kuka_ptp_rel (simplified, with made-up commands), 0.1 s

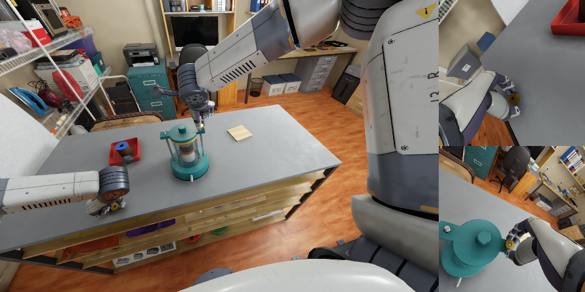R joints 137 10 -138 101 93 -53 100, 582 -66 228, 0 1 -100, 95 -30 -1, 17, tips 14 30 124, 24 62 125, 5 63 125, -10 42 56, -22 41 51. L joints 96 48 -124 119 59 -94 153, 450 298 18, 0 0 -100, -26 -97 0, 32, tips 15 -23 125, 24 -70 125, 6 -70 125, -10 -40 66, -21 -39 60. Torso joints 674. Base. Camera 128 -21 568, 68 -18 -71, -26 -97 0

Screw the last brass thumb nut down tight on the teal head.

R: PTP_REL {A1 -3.83, A2 -0.16, A3 4.08, A4 -3.53, A5 0.14, A6 -8.91, A7 6.45}
R: GRIP(2.4)
L: PTP_REL {A1 -0.11, A2 -0.06, A3 -0.04, A4 -0.02, A5 -0.09, A6 0.04, A7 0.11}
L: GRIP(31.9)
SET_torso({t1 1.0})
